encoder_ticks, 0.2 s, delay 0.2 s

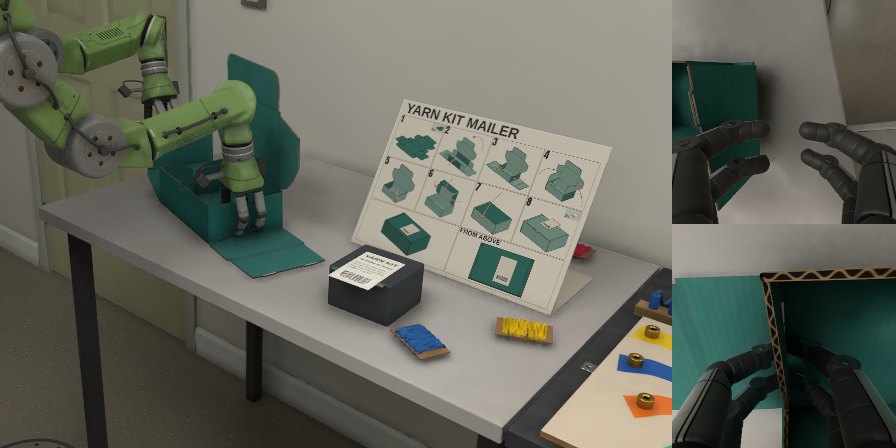R joints -14 9 18 71 141 114 68, 532 -91 19, 10 0 -100, 3 100 1, 0, tips 18 -6 145, 18 8 146, -18 7 143, -18 -6 143. L joints 21 10 42 45 152 133 23, 534 281 90, -1 -38 -92, 2 92 -38, 25, tips 18 20 131, 18 -20 131, -18 -21 130, -18 26 143. Torso joints 772. Base. Camera -150 -1330 642, 54 74 -40, 82 -57 5
1892,2151,2255,2857,3657,3345,2818,0,18,-6,145,18,8,146,-18,7,143,-18,-6,143,2290,2164,2529,2556,3782,3562,2305,25,18,20,131,18,-20,131,-18,-21,130,-18,26,143,772,0,0,2048

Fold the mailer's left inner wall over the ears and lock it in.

1893,2159,2236,2840,3669,3314,2833,0,18,6,139,18,-1,144,-18,-5,139,-18,5,139,2282,2205,2419,2540,3883,3439,2363,25,18,20,131,18,-20,131,-18,-21,130,-18,30,146,771,0,0,2048
